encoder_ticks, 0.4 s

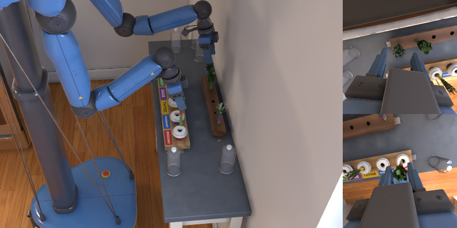R joints -11 -1 124 -3 -107 10, 452 -154 1061, 28 0 -96, 0 -100 0, 35. L joints -5 23 86 4 -98 -16, 611 158 1031, 19 -8 -98, -37 -93 0, 54. Torso joints 834. Base. Camera 309 -1296 2147, 7 71 -71, 100 -9 0
1919,2034,3457,2009,834,2161,35,1995,2314,3022,2090,938,1866,54,834,0,0,2048

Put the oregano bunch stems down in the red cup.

1927,2022,3466,2014,836,2154,31,1995,2313,3024,2089,938,1866,54,834,0,0,2048
